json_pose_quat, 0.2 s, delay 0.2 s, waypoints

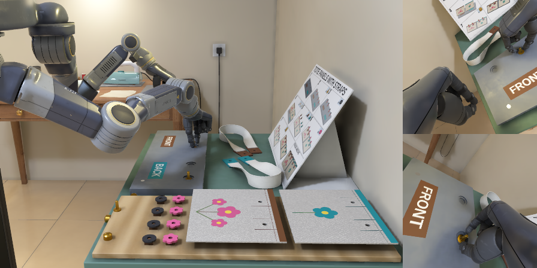R 485 276 35, 4 9 -100, 34 93 10, 10, tips 15 29 124, 15 63 127, 7 44 70, -10 41 61, -22 40 54. L 372 442 128, 0 0 -100, -100 0 0, 0, tips 12 -39 123, 19 -48 125, 7 -44 68, -10 -42 61, -22 -40 55. Base. Camera 567 -1020 473, -5 95 -30, 100 4 -1
{"right": {"position": [0.485, 0.276, 0.035], "rotation": [0.012, 0.174, 0.984, 0.048], "gripper": 0.010, "thumb": [0.015, 0.029, 0.124], "index": [0.015, 0.063, 0.127], "middle": [0.007, 0.044, 0.070], "ring": [-0.010, 0.041, 0.061], "little": [-0.022, 0.040, 0.054]}, "left": {"position": [0.372, 0.442, 0.128], "rotation": [0.000, -0.708, 0.706, -0.002], "gripper": 0.000, "thumb": [0.012, -0.039, 0.123], "index": [0.019, -0.048, 0.125], "middle": [0.007, -0.044, 0.068], "ring": [-0.010, -0.042, 0.061], "little": [-0.022, -0.040, 0.055]}, "base": [0.000, 0.000, 0.000]}

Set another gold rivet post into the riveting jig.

{"right": {"thumb": [0.015, 0.030, 0.124], "index": [0.015, 0.064, 0.126], "middle": [0.006, 0.044, 0.074], "ring": [-0.010, 0.041, 0.064], "little": [-0.021, 0.039, 0.058]}, "left": {"position": [0.371, 0.441, 0.129], "thumb": [0.014, -0.043, 0.122], "index": [0.020, -0.050, 0.125], "ring": [-0.010, -0.041, 0.061], "little": [-0.021, -0.040, 0.055]}}
